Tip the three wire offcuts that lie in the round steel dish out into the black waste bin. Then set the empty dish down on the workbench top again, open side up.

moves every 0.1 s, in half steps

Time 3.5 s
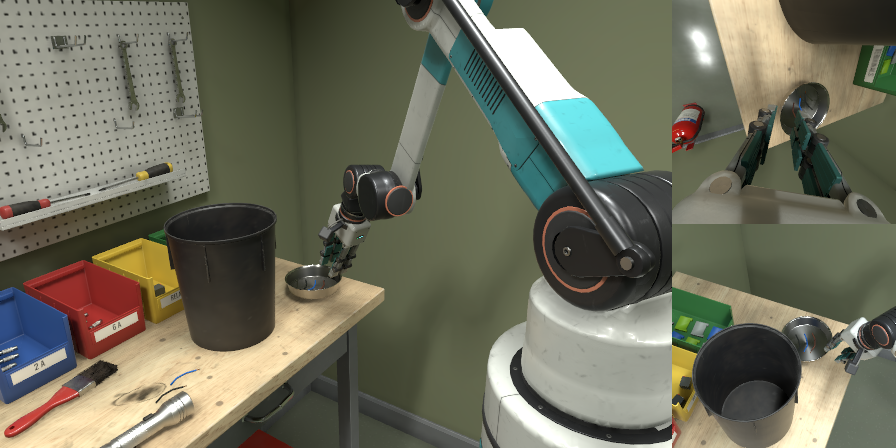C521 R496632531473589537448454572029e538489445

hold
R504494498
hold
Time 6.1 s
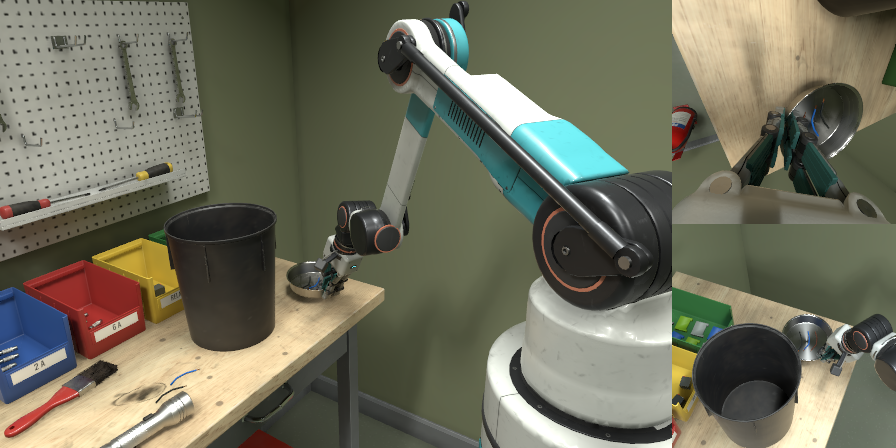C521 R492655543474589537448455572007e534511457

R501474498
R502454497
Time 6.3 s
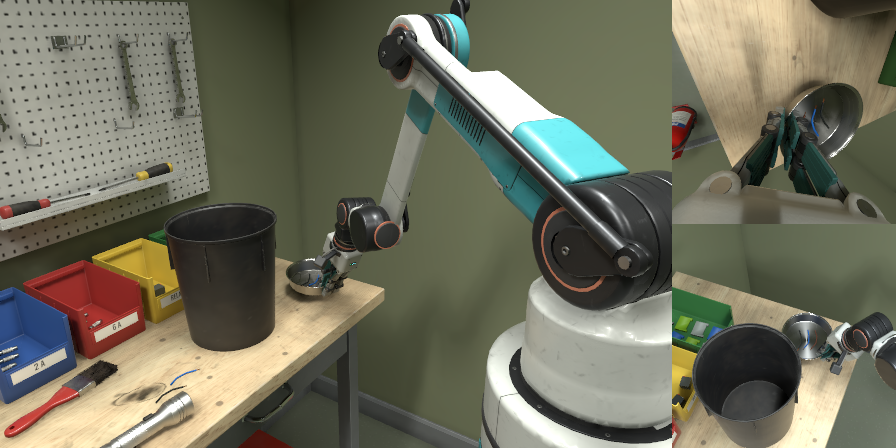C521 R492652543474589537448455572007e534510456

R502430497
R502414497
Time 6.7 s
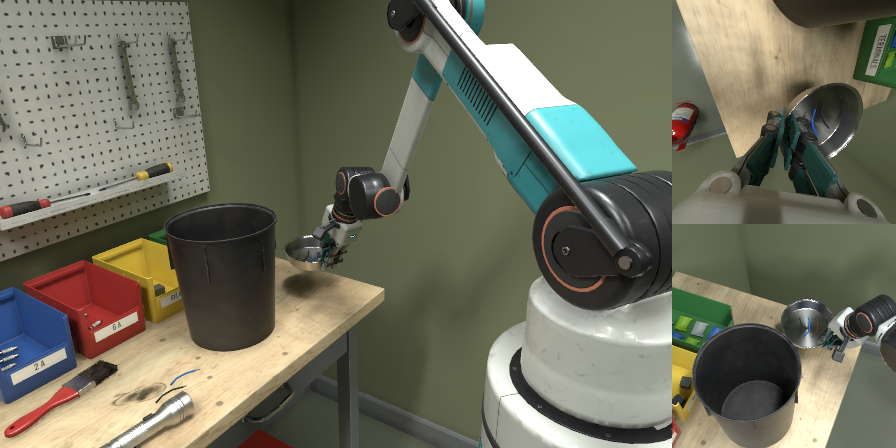C521 R492636542474589537448455572007e536496450

R499394495
R497394493502498501500
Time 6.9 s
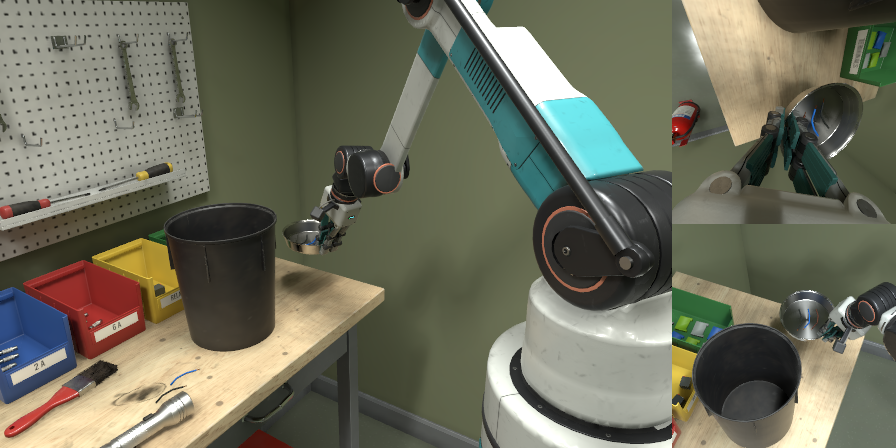C521 R492624542474589537448455572007e538488444

R494394491
R493396489500498500500
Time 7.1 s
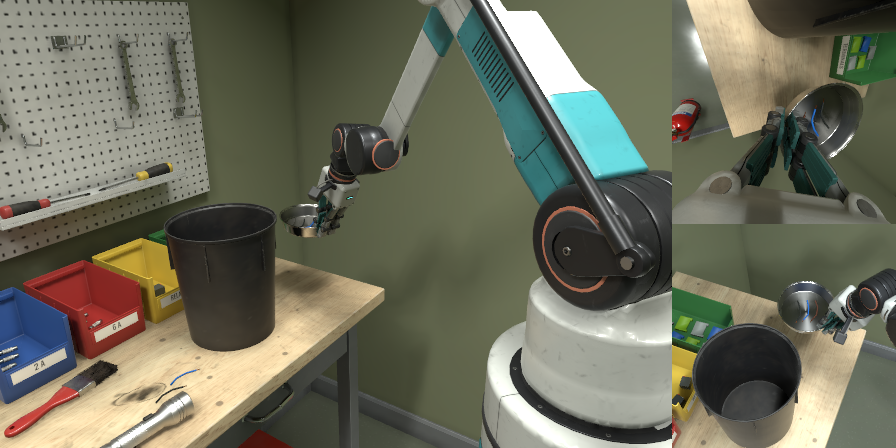C521 R491613541474589536447455572007e540481438

R491396485500496500500
R486398480500496500500
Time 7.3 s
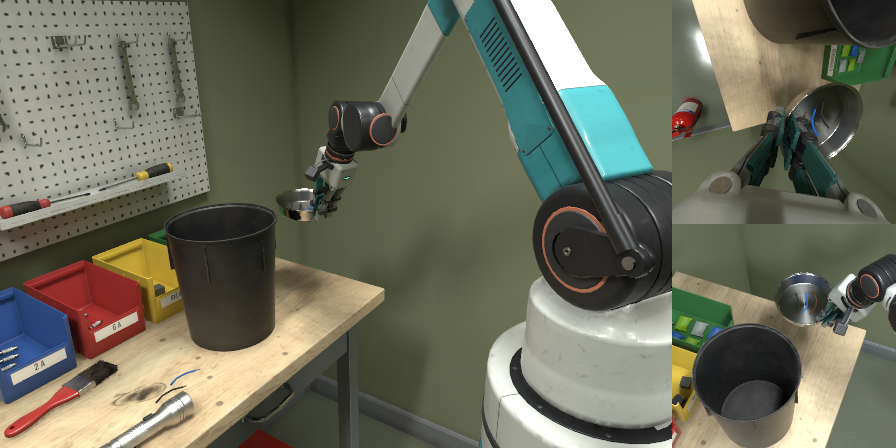C521 R489598539474590535445456572007e542475432

R477402472498494499500
R467406466497494498500
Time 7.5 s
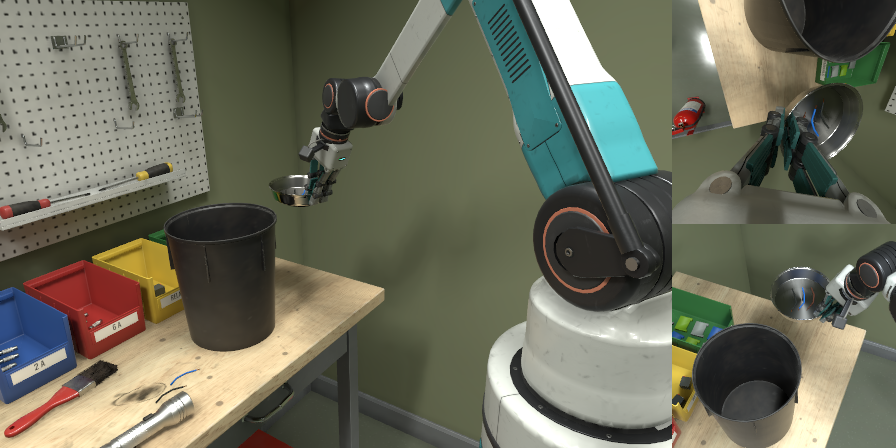C521 R486588536474591532443458571007e543470426

R459416456497494498500
R451430446498492499500
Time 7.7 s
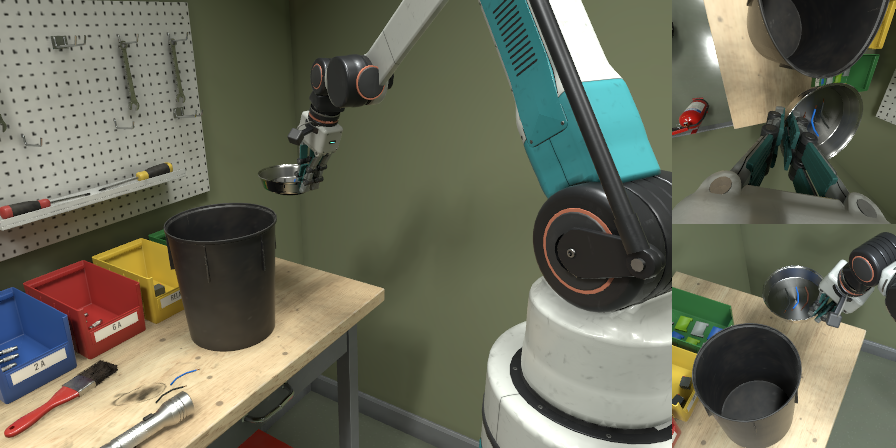C521 R482581532475592531442460571007e543466420

R441444438497494501500
R436458433493494503500
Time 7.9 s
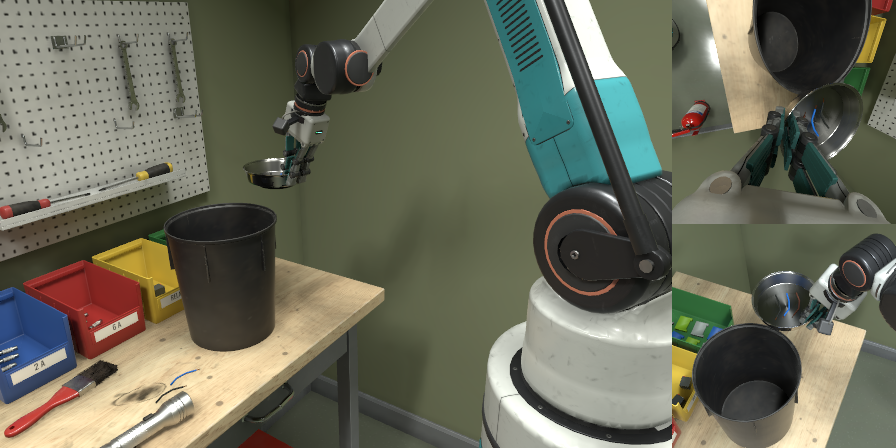C521 R475575525475592529440462570007e543463415

R432470428486494508500
R430476427477496514500
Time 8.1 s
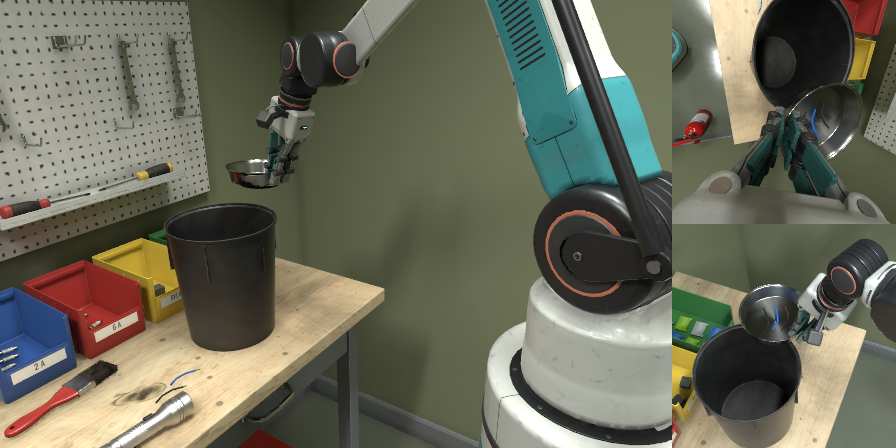C521 R465572515471593521439465571007e542462412

R430482427474498519500
R432488428473500521500
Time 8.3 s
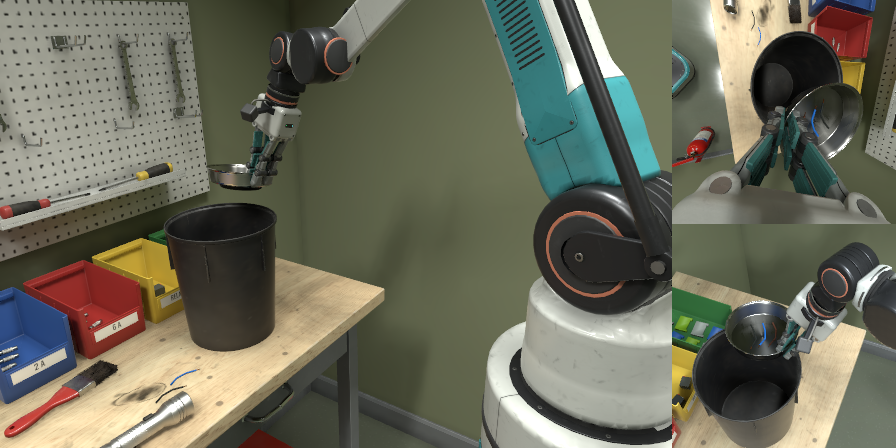C521 R457570507464593511441469574007e540461411

R441492436478500517500
R453494450485500512500
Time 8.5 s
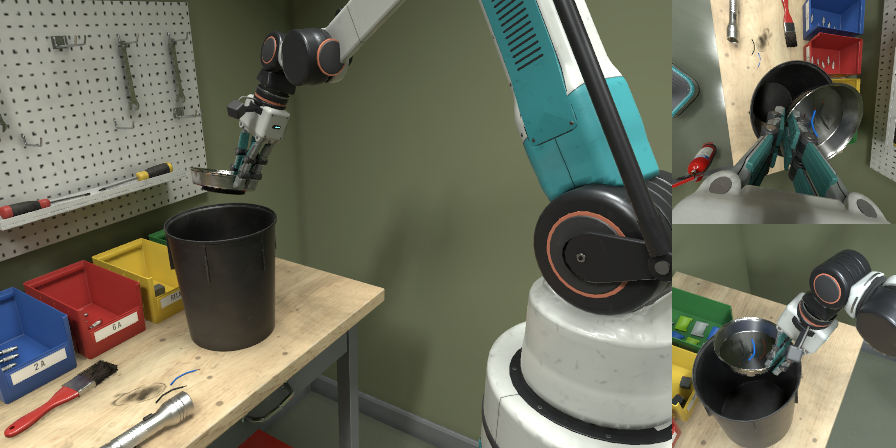C521 R452570502461592505442471576007e539462410

R476494471492500509500
hold
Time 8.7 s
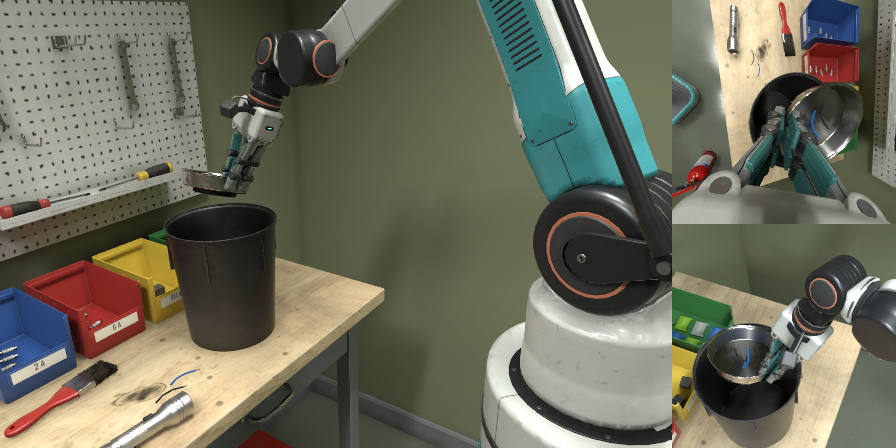C521 R448570498458591502443472577007e538462410

hold
hold
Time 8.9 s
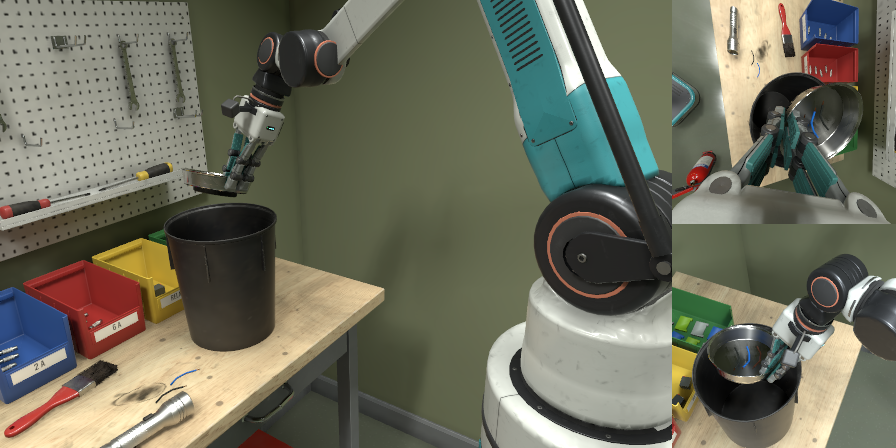C521 R448570499457591501443472577007e538462410

R502494501488500512500
R501492503476500520500
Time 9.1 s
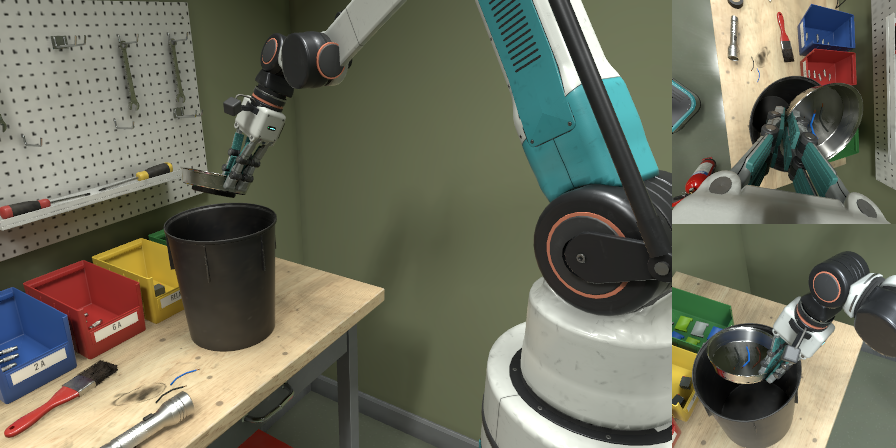C521 R448569499453588495444474579007e538463412

R504492509469500523500
R503490511469500523500
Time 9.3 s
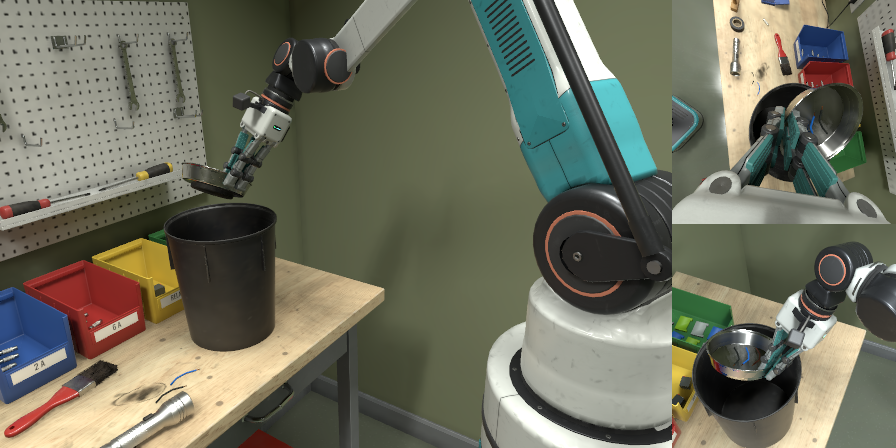C521 R448569500448584487446478581007e538465416

R500490512469500523500
R501492510470500522500
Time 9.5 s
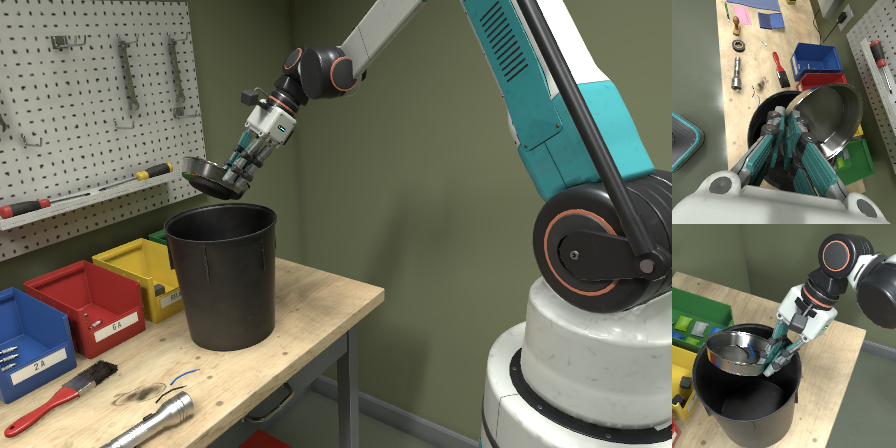C521 R448569501441577477447484583007e538468422

R502492508470500522500
R504490505469502523500
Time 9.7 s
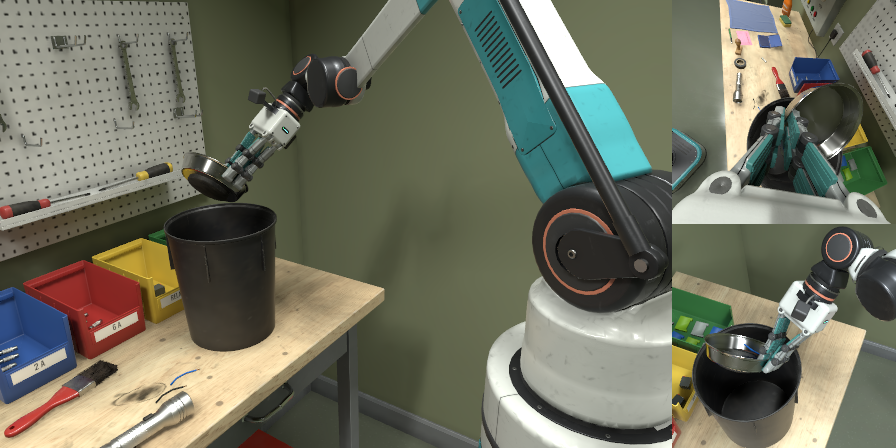C521 R447568502433567467449491585007e538472427

R505492503469502523500
R506492501469500523500
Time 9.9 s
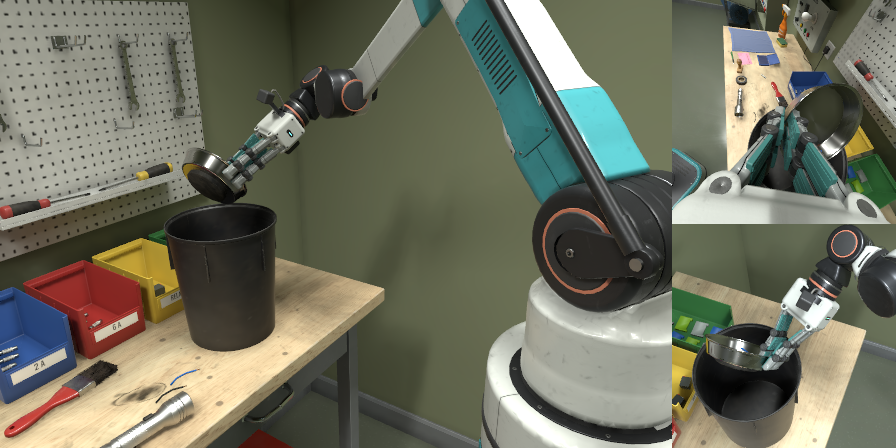C521 R447568503429559462450496586007e538476432

R506492501471500524500
R506494501469500523500
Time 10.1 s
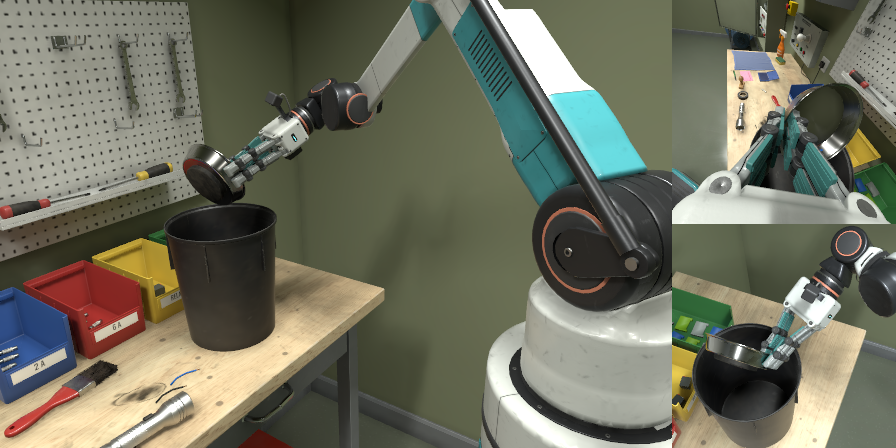C521 R448567503423545454450503586007e538480437

R506494501469500523500
R506494501469500523500
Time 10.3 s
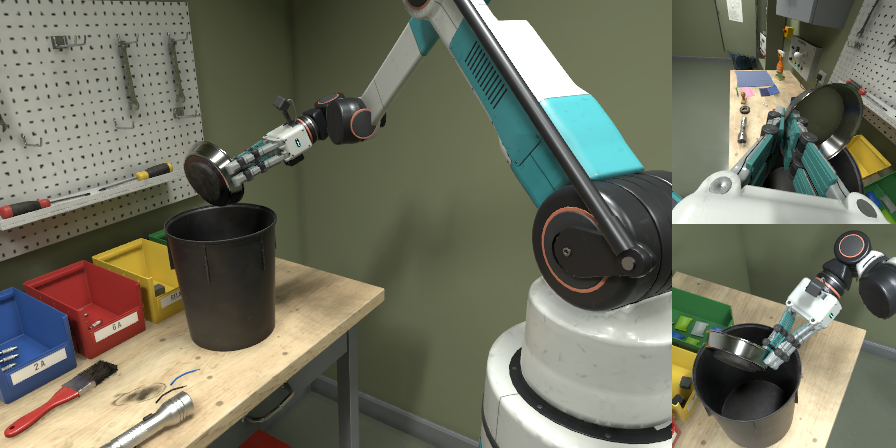C521 R448567504420532449449509586007e538485441

R506494501470500522500
R505494503470500522500
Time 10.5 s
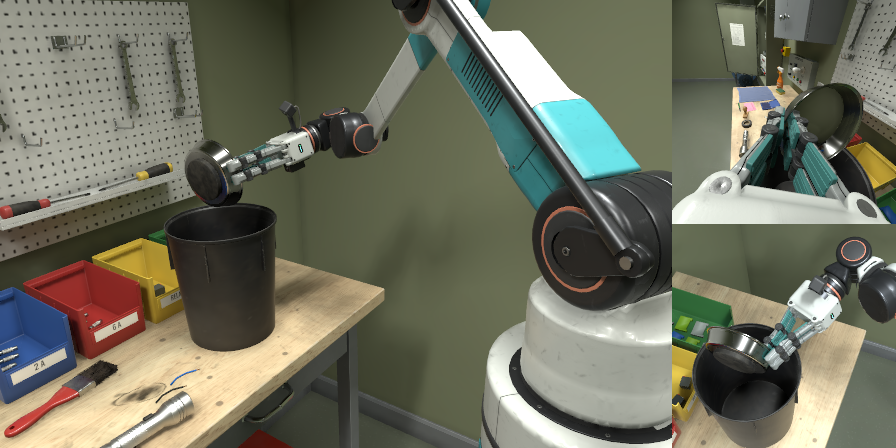C521 R448567504418519446448515584007e537490445

R506496501469500523500
R506496501469500523500
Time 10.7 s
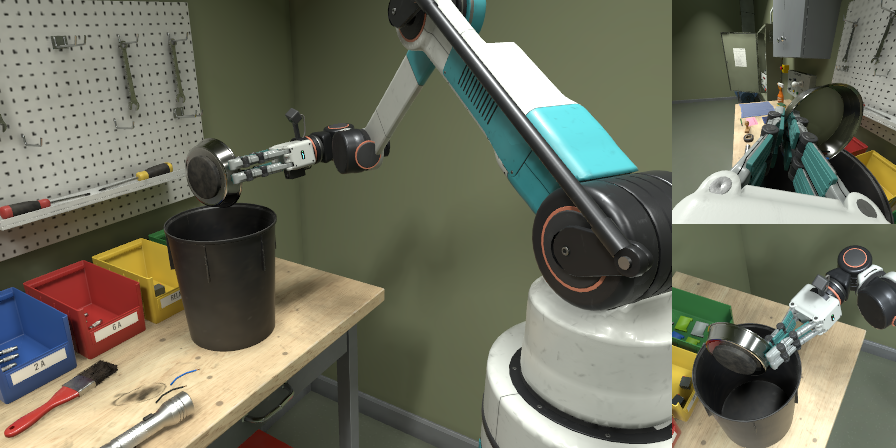C521 R449567504417505445447521582007e537495449

R506496501469500523500
R504496500471500524500
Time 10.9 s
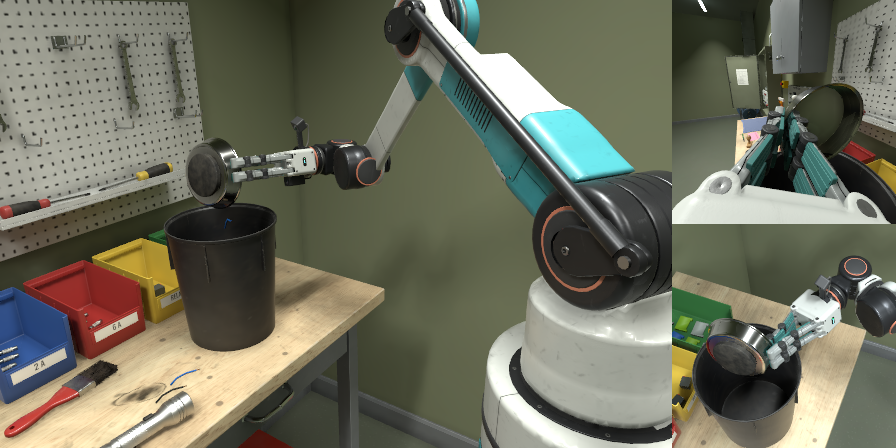C521 R449567505417495445445525580007e536501452

R504496500471500524500
R504496500471498520500
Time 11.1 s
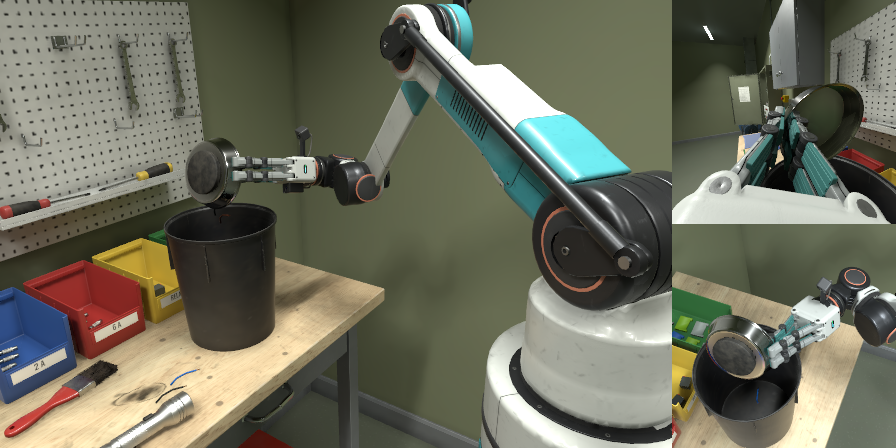C521 R449567505418478447442530576007e534506455

R504496500483498513500
hold
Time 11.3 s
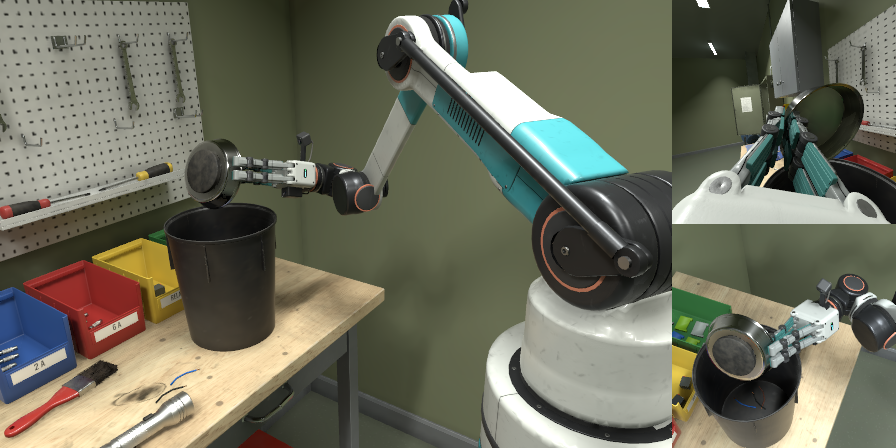C521 R449567506419473447441532574007e533510456

hold
hold
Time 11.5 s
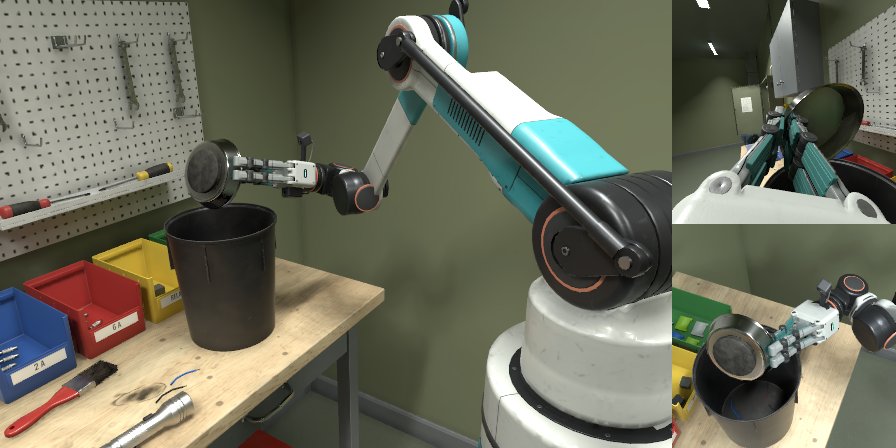C521 R450567505419473447441532574007e533510456

hold
hold
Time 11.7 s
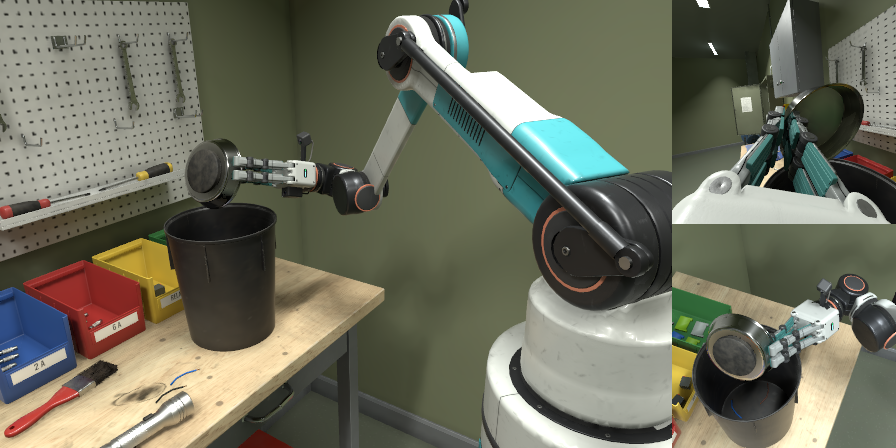C521 R450567505419473447441532574007e533510456

hold
hold
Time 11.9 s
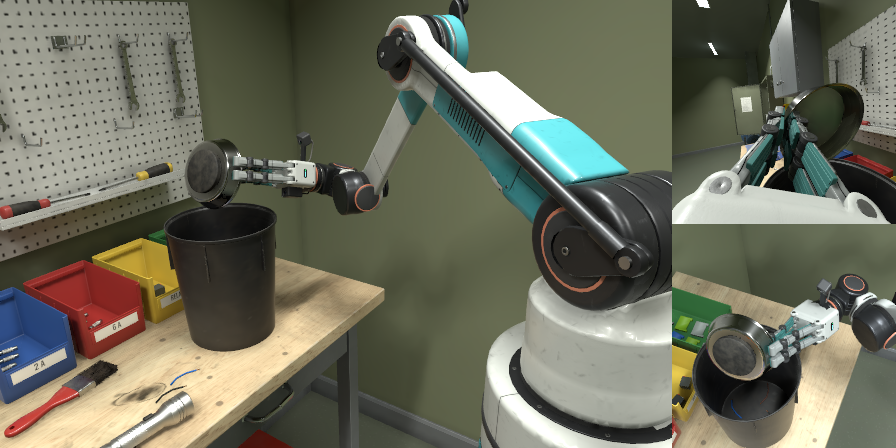C521 R450567505419473447441532574007e533510456

hold
R502496497509500496500
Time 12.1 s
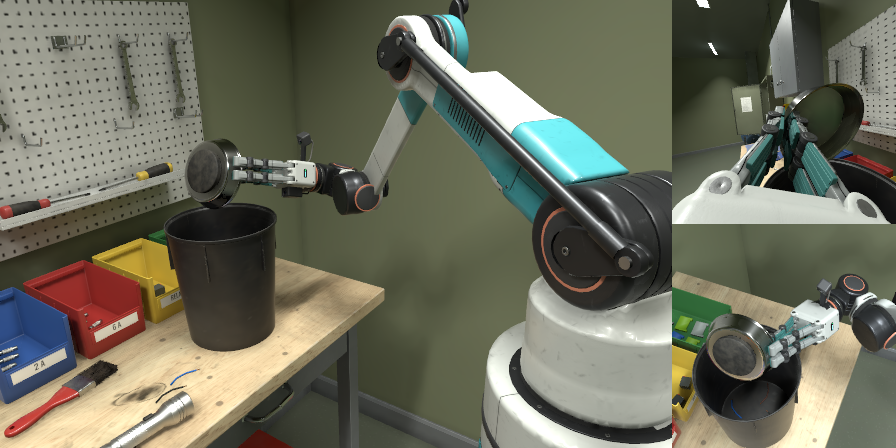C521 R449567505419474447441531575007e533510456

R502494497518500490500
R505494499526502485500
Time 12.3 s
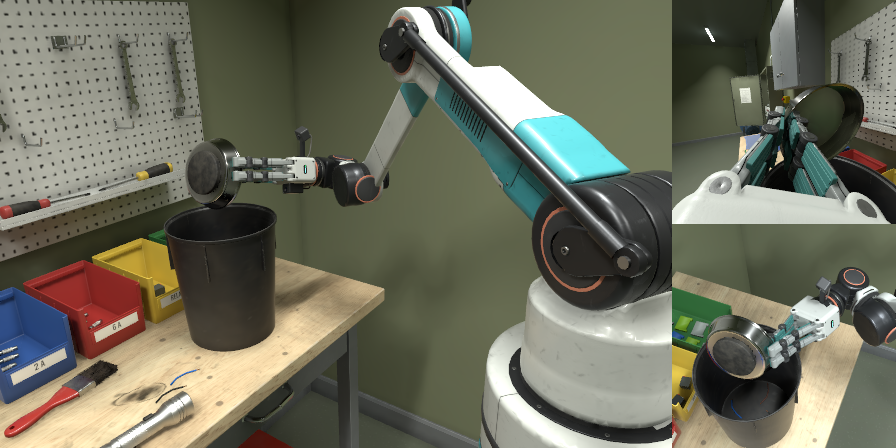C521 R449567505418480446442529576007e534507455

R509494501530502481500
R512494503530500481500
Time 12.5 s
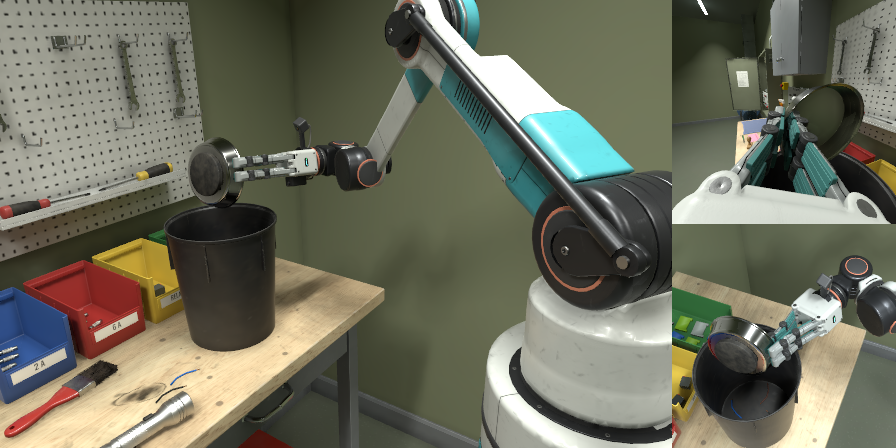C521 R450567506417493445445525580007e536502453

R515492507530500481500
R517492510530500481500
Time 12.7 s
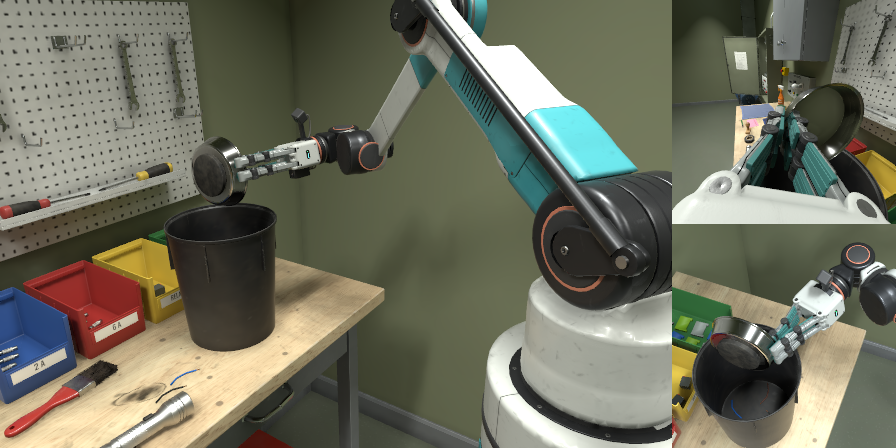C521 R452566507417510445447519583007e538497451

R520492513531500479500
R525492517530502478500
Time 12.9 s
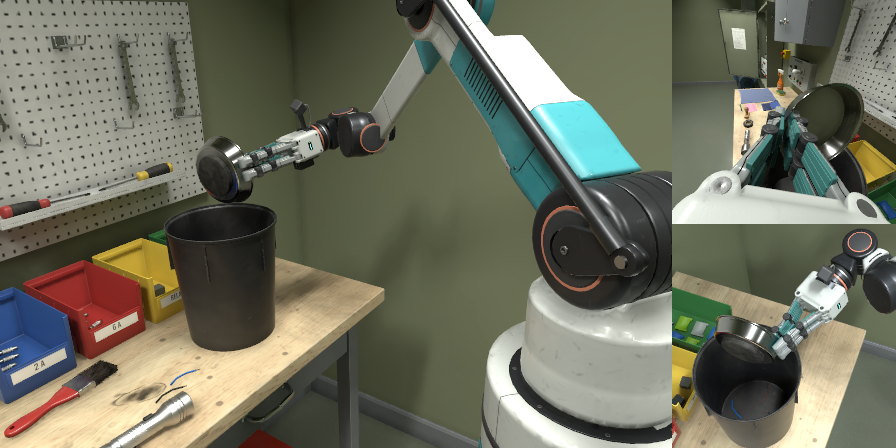C521 R454566509419524447448513585007e540492448

R530492520529502480500
R533494523530500481500
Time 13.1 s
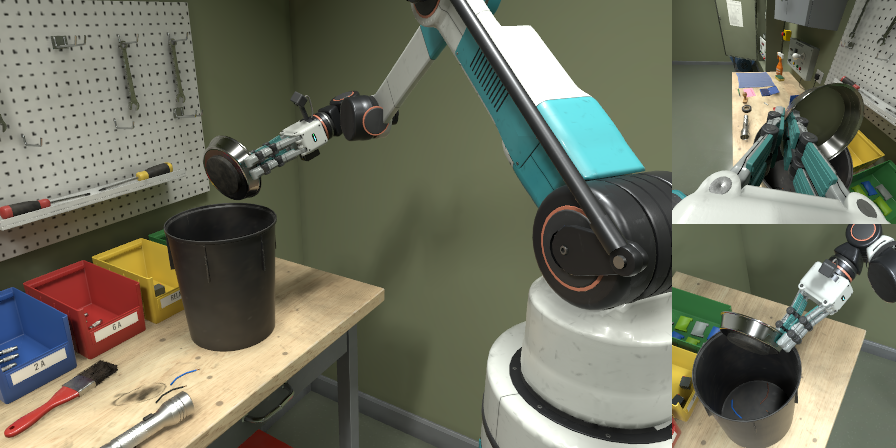C521 R456566511420533450450510586007e541488445

R534496525530500481500
R536498529529502480500
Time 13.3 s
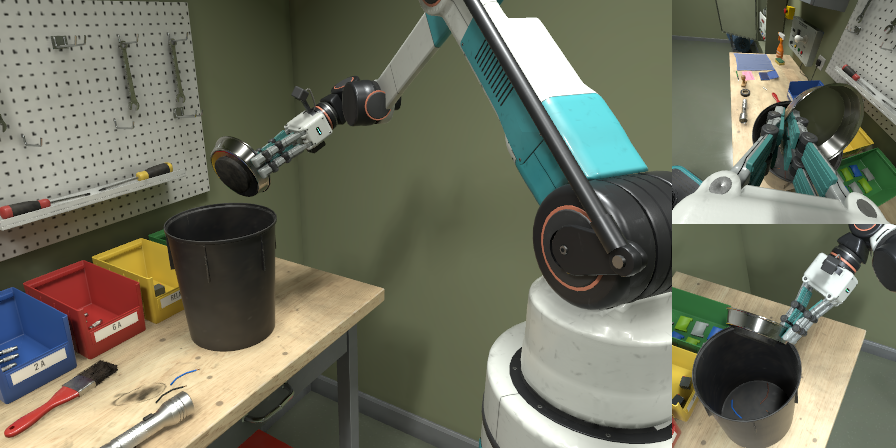C521 R460566514424545454450504587007e543484442

R541500532530502478500
R546504535530502478500
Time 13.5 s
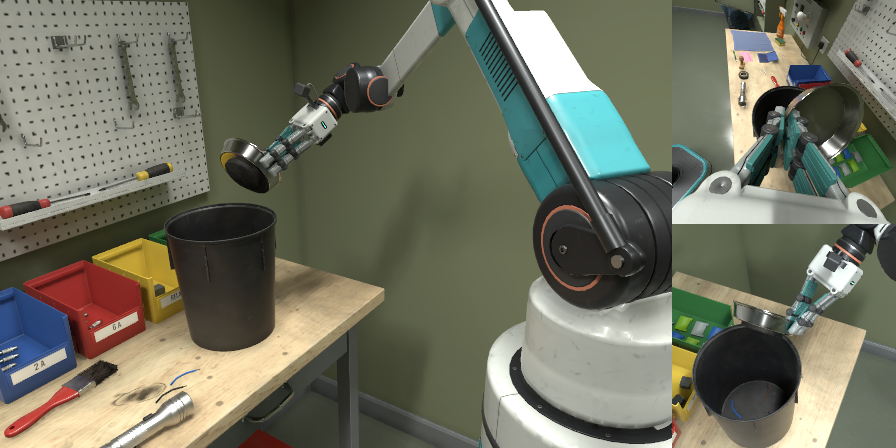C521 R465567519430560462451497587007e544481440

R549510539530502478500
R550516540530502478500
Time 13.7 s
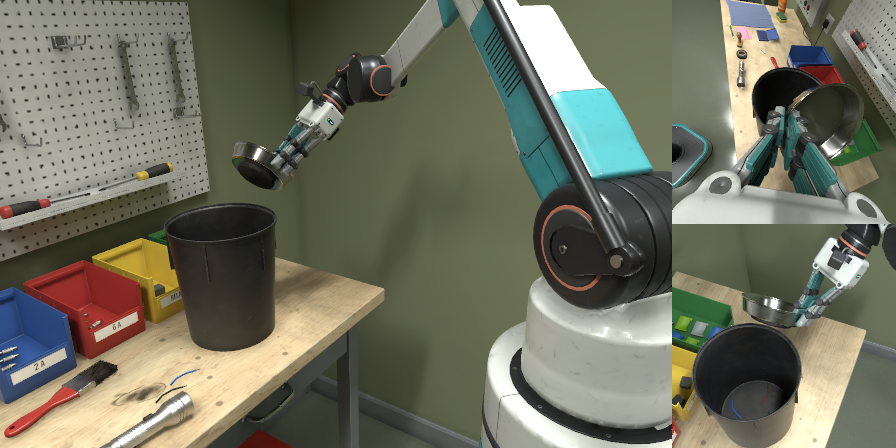C521 R471569524435570470451492587007e546479438

R549524539531502479500
R547532538531502479500
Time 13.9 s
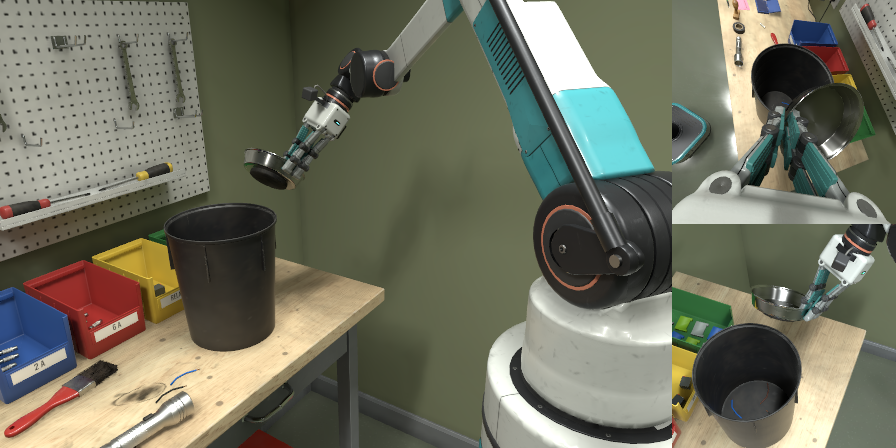C521 R476572528441578479451486586007e547477437

R544538536530502478500
R540546534530502478500
